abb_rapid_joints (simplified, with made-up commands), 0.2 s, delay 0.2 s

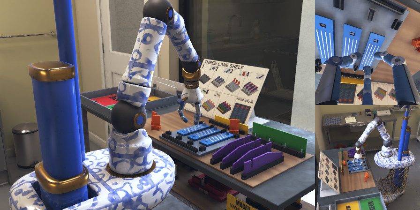R joints -10 19 13 115 -4 39 -55, 463 163 86, 11 8 -99, 19 98 10, 37, tips 0 -26 147, 23 14 147, -23 13 147. Torso joints 526. Base. Camera -420 -849 553, 55 79 -29, 82 -58 -2
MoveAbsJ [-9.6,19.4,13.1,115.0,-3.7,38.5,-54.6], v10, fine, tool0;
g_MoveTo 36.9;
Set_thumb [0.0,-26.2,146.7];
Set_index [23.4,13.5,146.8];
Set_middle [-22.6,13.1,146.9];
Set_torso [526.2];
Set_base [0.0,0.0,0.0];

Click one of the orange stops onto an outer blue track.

MoveAbsJ [-24.8,16.4,10.0,116.8,-4.2,35.5,-20.0], v400, fine, tool0;
g_MoveTo 21.8;
Set_thumb [0.0,-18.7,145.1];
Set_index [15.0,8.5,144.1];
Set_middle [-13.6,8.4,144.2];
Set_base [0.0,0.1,0.0];
